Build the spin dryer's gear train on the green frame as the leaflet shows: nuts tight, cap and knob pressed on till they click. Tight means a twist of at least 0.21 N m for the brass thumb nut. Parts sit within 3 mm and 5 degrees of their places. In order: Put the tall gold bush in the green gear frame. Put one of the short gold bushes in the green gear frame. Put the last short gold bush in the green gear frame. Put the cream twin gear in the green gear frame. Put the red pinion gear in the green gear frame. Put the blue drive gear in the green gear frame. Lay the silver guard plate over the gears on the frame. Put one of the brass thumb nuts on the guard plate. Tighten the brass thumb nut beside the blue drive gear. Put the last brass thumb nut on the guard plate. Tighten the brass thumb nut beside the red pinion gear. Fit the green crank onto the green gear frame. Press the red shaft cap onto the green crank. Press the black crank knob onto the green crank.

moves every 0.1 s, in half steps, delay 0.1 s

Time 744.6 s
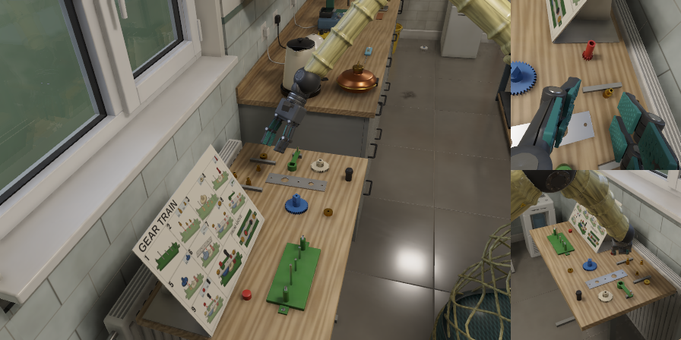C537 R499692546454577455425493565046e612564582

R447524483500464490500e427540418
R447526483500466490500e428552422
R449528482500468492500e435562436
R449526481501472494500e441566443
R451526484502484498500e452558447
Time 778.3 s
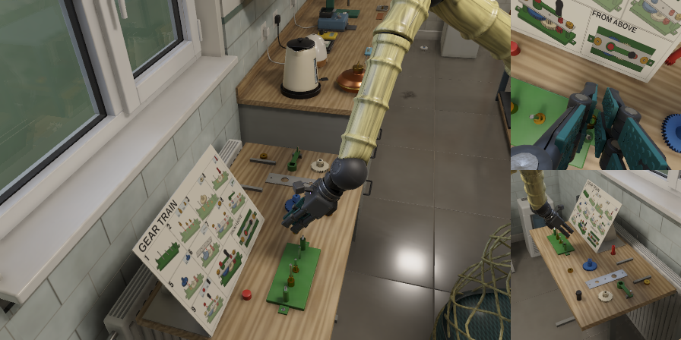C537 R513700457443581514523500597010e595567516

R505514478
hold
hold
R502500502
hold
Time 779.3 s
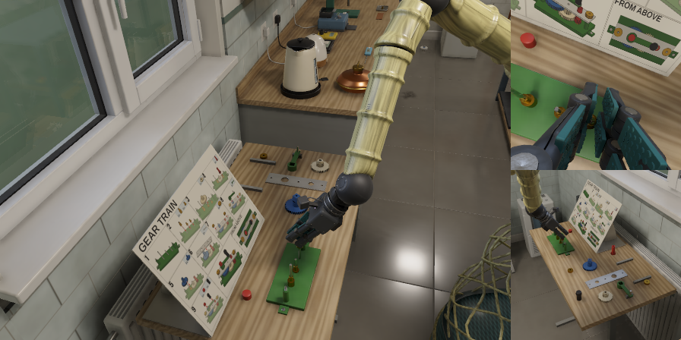C537 R515705453443581513523500597010e594570513

R500508500
R500508500
R500508500
R500506500
hold
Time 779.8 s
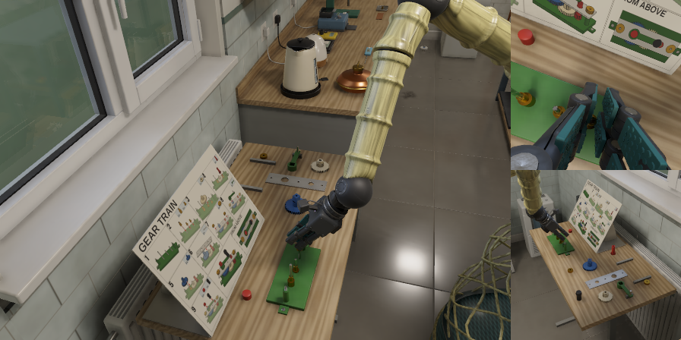C537 R515707453443581513523500597010e593571512

hold
hold
R502516500
R502534500e486524493
R500540500e484528493
R500534500e486526493
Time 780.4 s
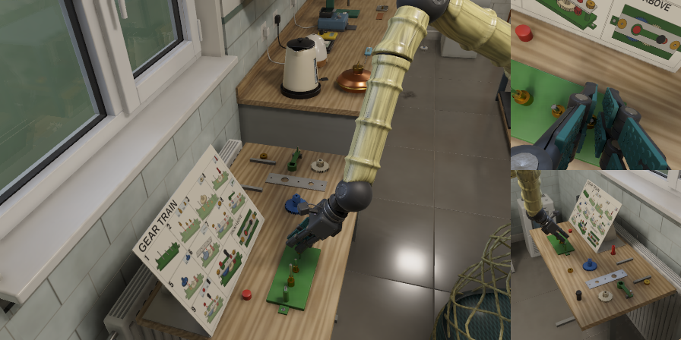C537 R515712453443581513523500597010e591575511

R502522500
R502514500500500500510
R500508500500500500507
hold
hold
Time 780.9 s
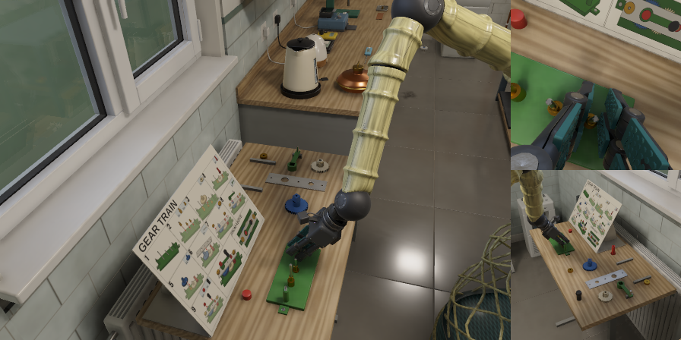C537 R514717453443581513523500597017e589578510

R502498500
hold
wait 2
R500476498
R500452502500502500537e515470513
R505436513e522458526
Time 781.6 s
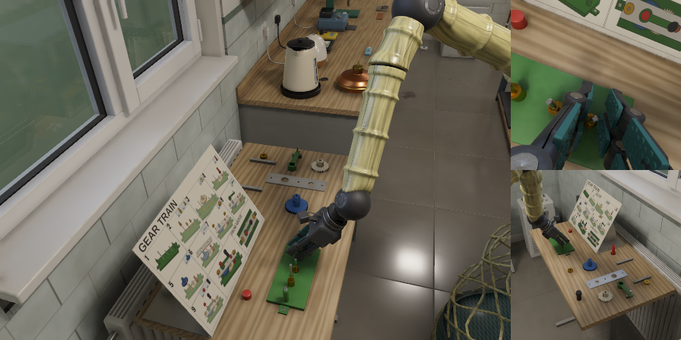C537 R514713453443581513523501597017e591574511

R509436531500502498500e524454536
R516458562502502498500e521458551
R524484591e518466562
R527500603500504498500e516474566
R526500601e517476568
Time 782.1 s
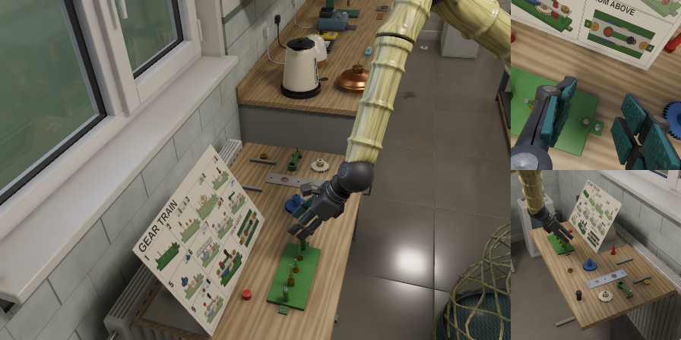C537 R519703469444581514525500597054e597563526

R528500600e517480570
R528500598502502500500e519482569
R528502598500504498500e522486571
R526500601500504498500e524486573
R526498601e524488574
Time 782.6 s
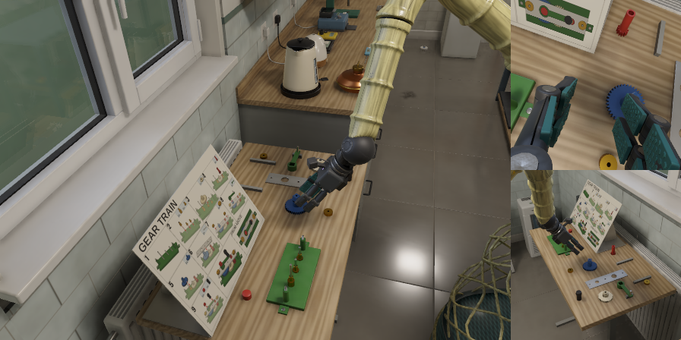C537 R526703497445582515527501596054e602558547

R528498600502504498500e527490576
R528500600
R528502598
R526500599500504500500e535496576
R528498598e539498577
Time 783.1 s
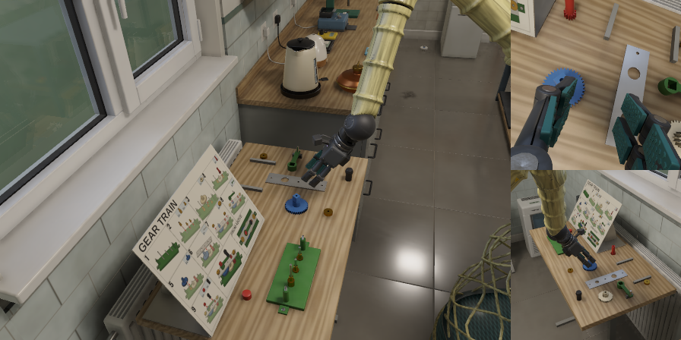C537 R533703525446582516529500596054e611556569

R528500598500504498500e541498573
R526500601e544498572
R527508594e540506569
R525516587502502500500e533514565
R517524568e519522551
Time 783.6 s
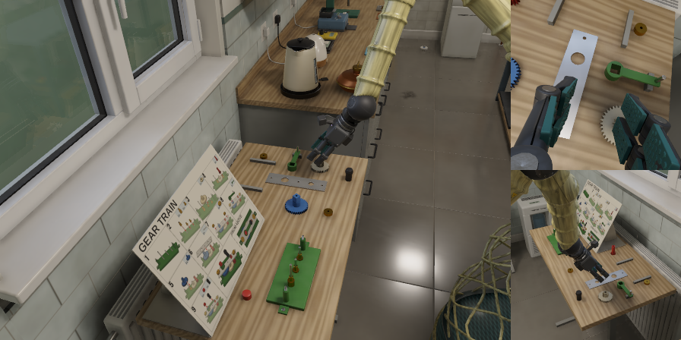C537 R540704553447583517531500595054e622558590

R512526545e508524537
R506516519e502514518
Re498504502
hold
hold
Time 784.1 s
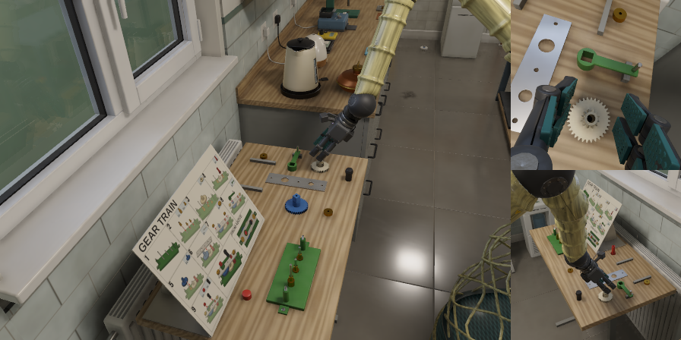C537 R542708561447583518532500595054e623561595

R500504500500492500486
R498510500500484500500
R498514500500476500500
R498518500500472500500
R498524500500480500500
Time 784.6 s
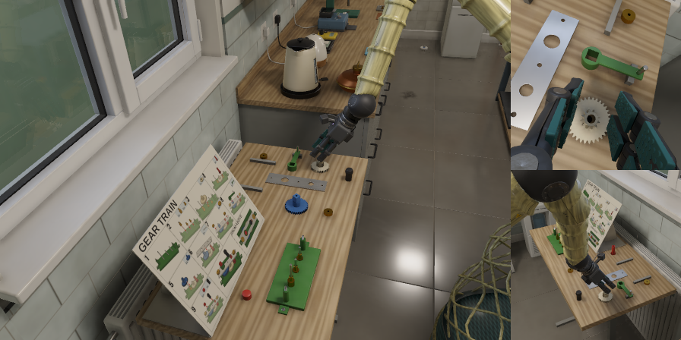C537 R542711562445583511518500598040e625564600

R498530500500490500500
R500530500
R502524500
R502512500
hold
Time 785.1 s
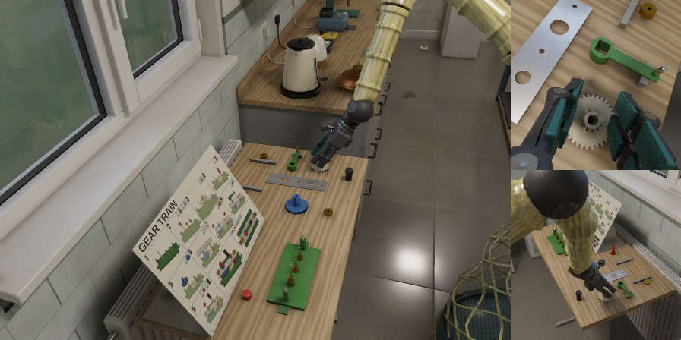C537 R541718562445583507511500599040e622571603

hold
R500498498500500500475
hold
hold
hold
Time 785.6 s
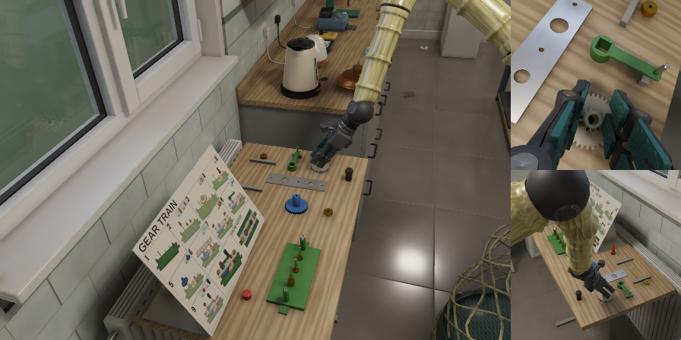C537 R541718562445583507511500599026e622571603

hold
hold
R500476500
R499452496500502500500
R498438480500504500500
R491438461500504500500
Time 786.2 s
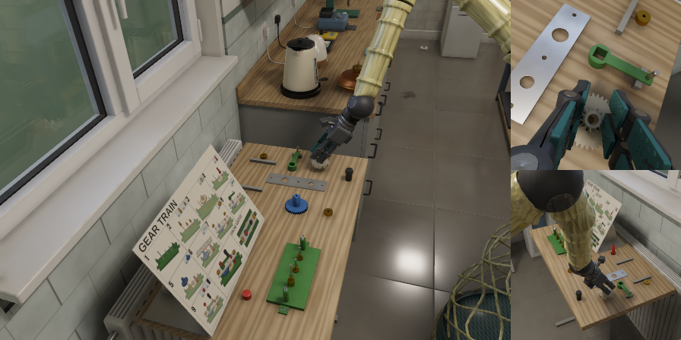C537 R541710560444583507513500599025e625563599

R482458434500504500500e481460431
R474480411500506500500e459480423
R472492402502506500500e449490417
R472492402500504500500
R474490401500504500500
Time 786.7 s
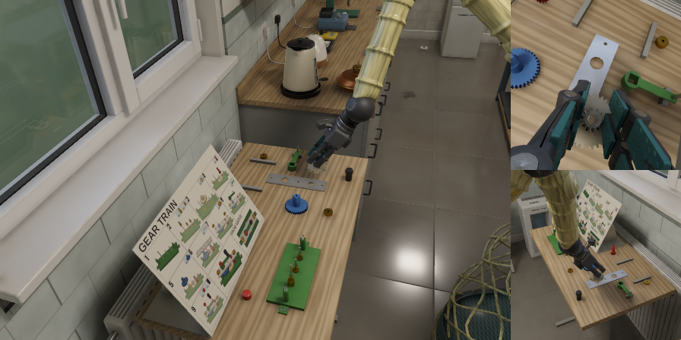C537 R535703537445583510518500598025e616556577

R474490401500504500500
R473492397500504500500e464496412
R474492399498504500500
R472490402498504500500
R474490401500504500500e476502411
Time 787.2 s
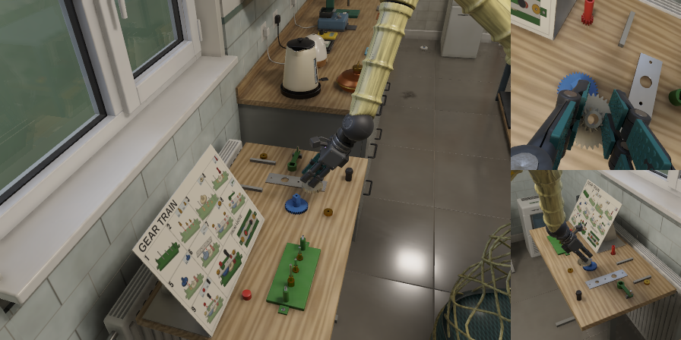C537 R528701509446583512522500598025e607554551

R474490399500504502500e479506414
R474490401500504502500e482508418
R474490401500504500500e483512424
R475490403500506500500e482516428
R472492402e483518432
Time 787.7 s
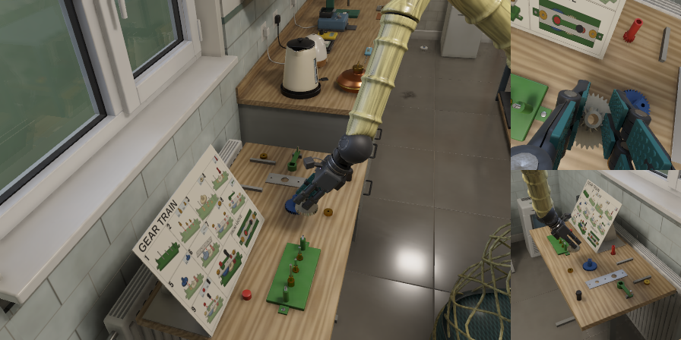C537 R522699484446583515526499596025e603556532

R472492402498504502500e485522434
R474492401498506500500e486526436
R475492403500504500500e484528438
R475498405500504502500e482534438
R476510409
